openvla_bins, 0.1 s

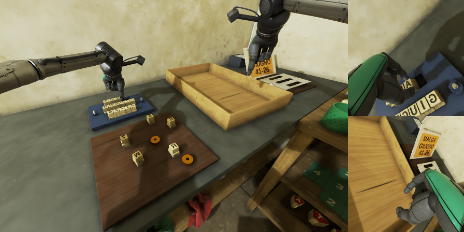R 289 -177 512, 4 81 58, 44 -53 72, 20, tips 16 22 124, 15 71 126, 7 43 74, -10 41 66, -22 39 60. L -240 -89 613, -3 81 58, 45 53 -72, 7, tips 16 -30 124, 16 -60 125, 6 -45 63, -10 -43 56, -22 -42 51. Base. Head 3 14. Camera 327, -2 -81 -59

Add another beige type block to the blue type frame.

128 128 128 128 128 128 54 128 128 128 128 128 128 128 128 128 128 128 128 128 128 128 128 128 128 128 128 128 25 129 130 128 128 126 128 128 128 128 128 128 128 128 128 128 128 128 128 128 128
